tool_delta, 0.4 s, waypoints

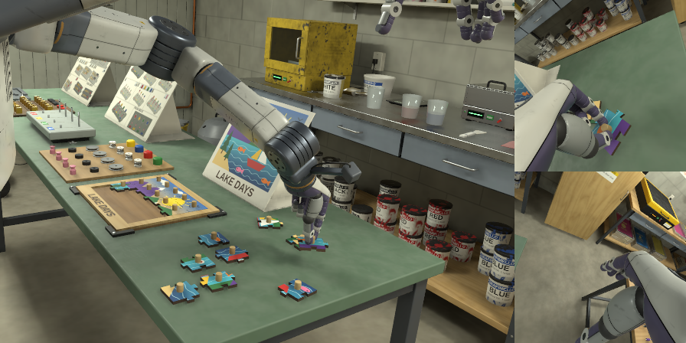R 205 9 628, 0 100 0, 97 0 26, 96, tips 15 -12 123, 21 106 124, 4 106 125, -13 107 122, -28 104 102. L 137 415 905, 1 100 0, -46 0 -89, 1, tips 15 -34 124, 17 -56 126, 6 -44 71, -10 -40 62, -21 -40 56. Camera 478, 2 31 95, 100 -7 0

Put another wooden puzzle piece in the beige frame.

R500500500500500500500 L384484498500499444499t501489497i502511496m500500496r500500496l500500497
